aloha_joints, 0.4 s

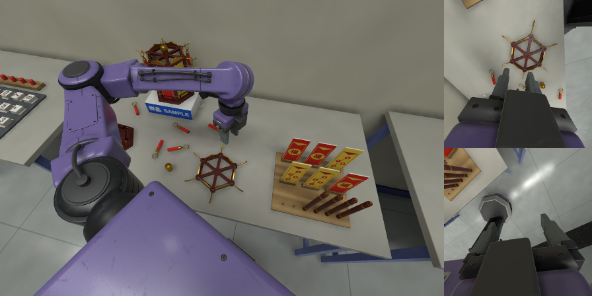R joints 133 100 76 125 -7 -161 101, 330 -419 354, 0 0 -100, 0 -100 0, 94. L joints 90 69 93 127 -51 -114 -1, 403 239 231, 0 1 -100, -99 12 0, 37. Torso joints 807. Base. Head 37 57. Camera 106 42 710, 43 33 -84, 61 -80 0
[1.571, 1.200, 1.622, 2.216, -0.890, -1.981, -0.022, 0.39, 2.322, 1.746, 1.334, 2.186, -0.116, -2.814, 1.755, 1.00, 0.807, 0.000, 0.000, 0.000, 0.651, 1.001]

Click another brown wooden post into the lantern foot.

[1.574, 0.759, 1.607, 2.055, -0.915, -1.958, 0.246, 0.39, 2.323, 1.748, 1.333, 2.186, -0.116, -2.813, 1.754, 1.00, 0.808, 0.000, 0.000, 0.000, 0.650, 1.001]
